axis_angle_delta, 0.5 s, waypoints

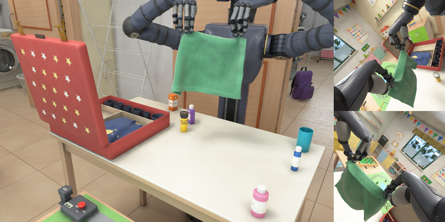R 519 -75 432, 33 10 -94, 90 27 35, 0, tips 17 38 124, 21 52 126, 6 53 126, -13 47 122, -28 49 109. L 518 89 429, 14 -20 -97, -57 78 -24, 0, tips 14 -39 125, 21 -52 126, 7 -53 126, -13 -47 121, -28 -49 110. Base. Camera 1435 231 533, -85 -36 -38, -39 92 0

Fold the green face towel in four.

right position: 0.0 -0.2 0.0; rotation: 0.86 -0.17 0.48 0.1; thumb: 0.3 3.8 -2.1; index: -0.2 -2.3 -1.1; middle: -0.1 -1.2 -0.6; ring: 0.0 0.0 0.0; little: 0.0 0.0 0.0
left position: 0.1 -0.2 0.0; rotation: 0.84 0.22 0.50 0.1; thumb: 0.7 -4.0 -2.2; index: -0.2 2.4 -1.2; middle: -0.2 1.3 -0.7; ring: 0.0 0.0 0.0; little: 0.0 0.0 0.0
base: 0.0 0.0 0.1
